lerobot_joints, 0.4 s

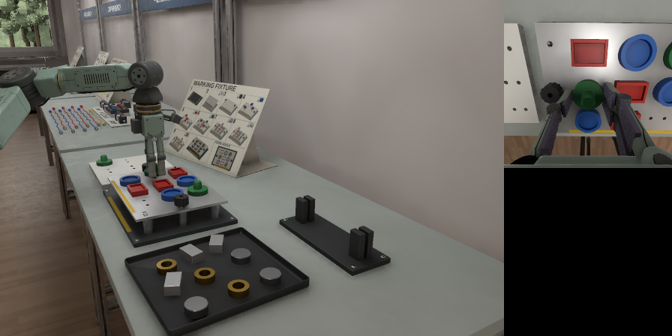R joints -61 109 77 112 67 95 -45, 655 5 952, 0 0 -100, -17 -98 0, 50. Torso joints 613. Base. Camera 179 -1015 1305, 59 74 -31, 78 -63 0
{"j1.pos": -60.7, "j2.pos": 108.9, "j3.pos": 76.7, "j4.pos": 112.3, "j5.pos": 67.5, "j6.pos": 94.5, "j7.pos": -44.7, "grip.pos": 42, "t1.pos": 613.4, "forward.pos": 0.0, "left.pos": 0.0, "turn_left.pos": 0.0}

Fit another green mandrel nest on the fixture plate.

{"j1.pos": -60.7, "j2.pos": 108.3, "j3.pos": 77.6, "j4.pos": 113.0, "j5.pos": 68.3, "j6.pos": 93.7, "j7.pos": -45.0, "grip.pos": 33, "t1.pos": 613.5, "forward.pos": 0.1, "left.pos": -0.2, "turn_left.pos": 0.0}
